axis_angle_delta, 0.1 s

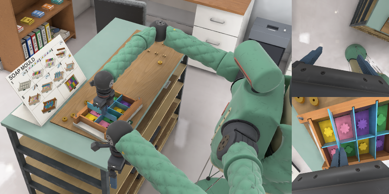R 713 109 97, 3 -1 -100, -22 -98 1, 2. L 467 510 263, 0 0 -100, 0 -100 0, 110. Base. Camera 202 1159 1289, 20 -70 -68, -95 -32 5

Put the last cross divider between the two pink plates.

right position: 0.0 0.0 -0.2; rotation: 0.35 0.94 0.00 0.8; gripper: 0.0
left position: 0.0 0.0 0.0; rotation: 0.94 -0.33 -0.06 0.1
base: 0.0 0.0 0.0
